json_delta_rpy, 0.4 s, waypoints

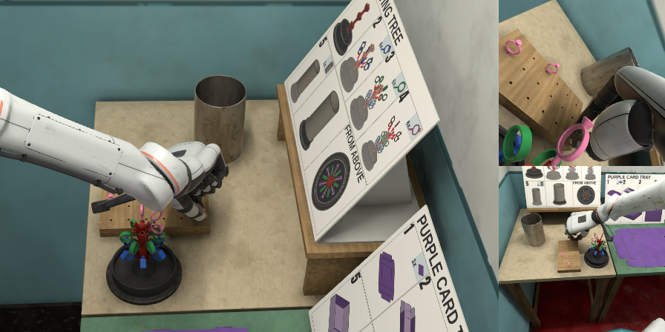R 692 -36 52, 35 -11 -93, 51 85 9, 0, tips 21 57 177, 23 76 179, 9 62 106, -14 57 94, -30 55 84. Base. Camera 134 -906 1157, 44 57 -69, 83 -56 6

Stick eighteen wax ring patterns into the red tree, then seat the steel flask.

{"arm": {"position": {"x": 0.9, "y": -0.2, "z": 21.4}, "thumb": {"thumb_x": 0.5, "thumb_y": 8.1, "thumb_z": -2.9}, "index": {"index_x": 1.0, "index_y": -9.0, "index_z": -3.0}, "middle": {"middle_x": 0.0, "middle_y": -0.4, "middle_z": -5.8}, "ring": {"ring_x": 0.0, "ring_y": 0.0, "ring_z": -4.0}, "little": {"little_x": 0.5, "little_y": 1.0, "little_z": -3.5}}, "base": {"forward": -0.2, "left": -0.1, "turn_left": 0.0}}
